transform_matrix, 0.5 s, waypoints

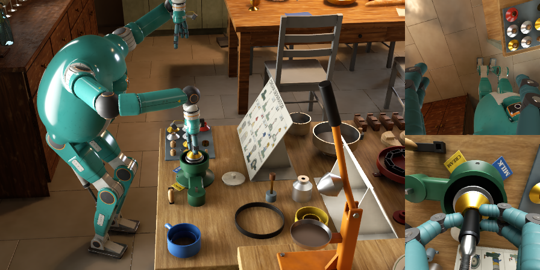R 578 -322 870, 4 -5 -100, -41 91 -6, 21, tips 0 -21 130, 12 17 131, -12 17 131. L 375 229 1114, 0 0 -100, 0 -100 0, 126, tips 0 75 145, 12 -74 147, -12 -74 147. Base. Camera 997 -1829 1871, -21 83 -51, 97 24 -2
right matrix: -0.910 -0.413 0.042 0.578 -0.415 0.909 -0.051 -0.322 -0.017 -0.064 -0.998 0.870; gripper: 0.021; thumb: 0.000 -0.021 0.130; index: 0.012 0.017 0.131; middle: -0.012 0.017 0.131
left matrix: 1.000 0.000 0.002 0.375 0.000 -1.000 -0.001 0.229 0.002 0.001 -1.000 1.114; gripper: 0.126; thumb: 0.000 0.075 0.145; index: 0.012 -0.074 0.147; middle: -0.012 -0.074 0.147
base: 0.000 0.000 0.000

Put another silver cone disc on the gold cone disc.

right matrix: -0.886 -0.462 0.046 0.543 -0.464 0.885 -0.049 -0.324 -0.018 -0.065 -0.998 0.892; gripper: 0.037; thumb: 0.000 -0.028 0.130; index: 0.012 0.026 0.131; middle: -0.012 0.026 0.131
